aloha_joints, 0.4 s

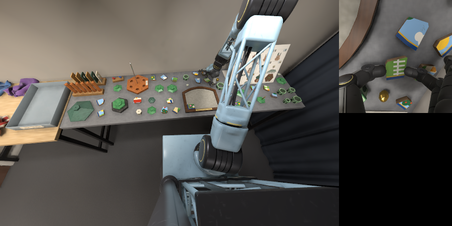R joints 13 42 -5 105 20 27 -55, 732 -171 16, 16 6 -99, 92 35 17, 37, tips 0 -32 158, 30 114 165, 0 29 160, -30 114 166. Torso joints 472. Base. Head -2 63. Camera 4 201 803, 45 -1 -89, -3 -100 0
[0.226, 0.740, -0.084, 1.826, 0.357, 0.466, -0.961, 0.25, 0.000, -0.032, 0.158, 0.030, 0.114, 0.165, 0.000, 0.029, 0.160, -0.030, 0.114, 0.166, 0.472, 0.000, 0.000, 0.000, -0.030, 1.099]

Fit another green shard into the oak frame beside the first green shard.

[0.219, 0.711, -0.093, 1.826, 0.347, 0.496, -0.948, 0.15, 0.000, -0.029, 0.157, 0.030, 0.102, 0.173, 0.000, 0.024, 0.157, -0.030, 0.107, 0.171, 0.472, 0.000, 0.000, 0.001, -0.028, 1.099]
